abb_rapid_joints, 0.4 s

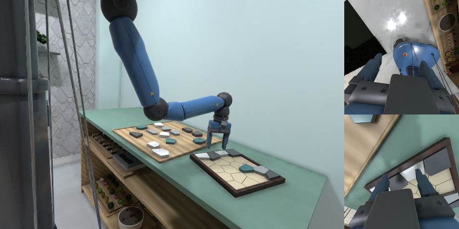R joints 73 19 87 -1 -105 -74, 218 -663 814, -1 -1 -100, 3 -100 1, 67. L joints 2 -17 127 0 -111 -2, 321 225 817, 0 0 -100, 0 -100 0, 94. Torso joints 657. Base. Camera -563 -367 1133, 97 -8 -23, -6 -99 11
T_ROB_R: MoveAbsJ [72.6,18.7,86.7,-0.6,-105.1,-74.3], vmax, fine, tool0;
T_ROB_R: g_MoveTo 66.8;
T_ROB_L: MoveAbsJ [2.2,-16.7,127.4,-0.1,-110.7,-2.2], vmax, fine, tool0;
T_ROB_L: g_MoveTo 94.0;
Set_torso [656.9];
Set_base [0.0,0.0,0.0];

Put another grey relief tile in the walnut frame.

T_ROB_R: MoveAbsJ [57.8,15.9,90.6,-0.1,-106.7,-31.2], vmax, fine, tool0;
T_ROB_L: MoveAbsJ [2.3,-16.7,127.4,0.0,-110.7,-2.3], vmax, fine, tool0;
Set_base [0.1,0.1,0.0];
